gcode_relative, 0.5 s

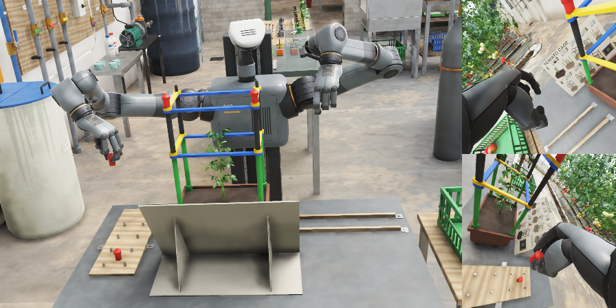R 524 -379 322, 1 6 -100, 45 89 6, 15, tips 17 30 123, 25 62 124, 6 62 124, -13 42 57. L 439 248 401, 0 1 -100, -98 18 0, 14, tips 17 -25 107, 26 -68 109, 6 -43 75, -13 -40 67. Base. Camera 1858 151 910, -91 -12 -40, -9 99 -8

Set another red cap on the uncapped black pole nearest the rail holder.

T1 G91 G1 X-19.6 Y23.0 Z109.8 A0.3 B0.1 C-5.7 S0.6
T2 G91 G1 X0.0 Y0.0 Z0.0 A0.0 B0.0 C0.0 S14.3
